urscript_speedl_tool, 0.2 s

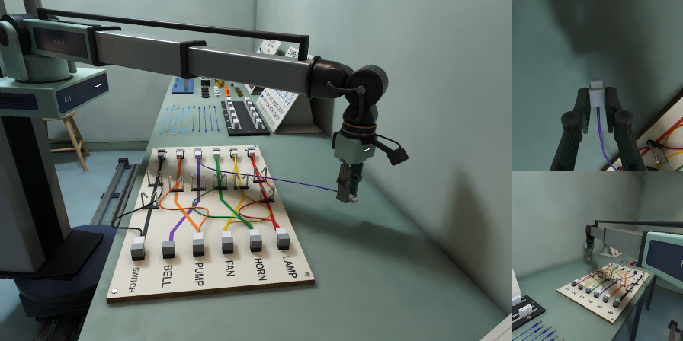R 209 350 616, 0 100 0, -77 0 -64, 16. Camera 415, 2 44 90, 100 -4 0

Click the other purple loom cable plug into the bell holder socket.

speedl(in_tool([-0.021, 0.023, -0.239, 0.00, 0.01, 0.09]), a=5)
rq_move(255)
